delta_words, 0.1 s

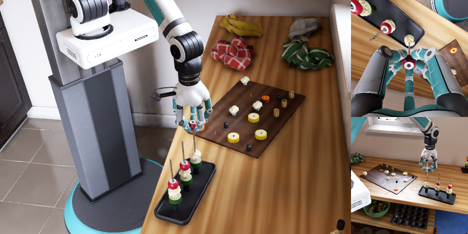R -14 771 1012, 0 100 0, 67 0 74, 25, tips 0 -21 147, 18 -6 147, 12 16 147, -12 16 147, -20 -7 147. Base. Camera 1797, -5 59 81, 100 8 0

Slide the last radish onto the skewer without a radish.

R down 38 close 15t500508496i491504496m495491495r505490495l510504495 B500500500
